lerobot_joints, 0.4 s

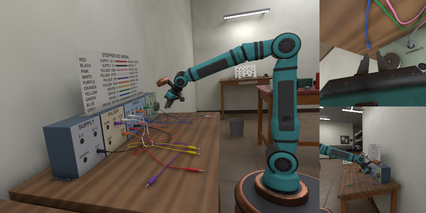R joints -12 -5 113 -20 39 34, 713 95 70, 59 -9 -80, 16 99 1, 22. Camera 3 1161 310, 58 -80 -18, -81 -57 -9
{"j1.pos": -12.5, "j2.pos": -4.8, "j3.pos": 112.7, "j4.pos": -20.1, "j5.pos": 38.9, "j6.pos": 33.9, "grip.pos": 20}

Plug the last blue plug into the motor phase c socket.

{"j1.pos": -11.5, "j2.pos": -4.3, "j3.pos": 112.9, "j4.pos": -20.7, "j5.pos": 39.2, "j6.pos": 34.7, "grip.pos": 20}
